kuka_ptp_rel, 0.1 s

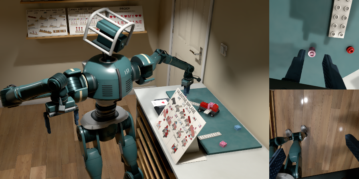R joints 135 80 -103 114 -69 115 -141, 330 -380 417, 0 0 -100, -2 -100 0, 110. L joints 96 131 -127 55 107 -62 -59, -108 738 67, 1 0 -100, 34 -94 1, 32. Torso joints 469. Base. Camera 1366 -686 1136, -75 48 -46, 53 85 1

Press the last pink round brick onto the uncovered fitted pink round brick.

L: PTP_REL {A1 0.79, A2 0.04, A3 -0.40, A4 -0.96, A5 0.08, A6 -0.16, A7 -1.36}
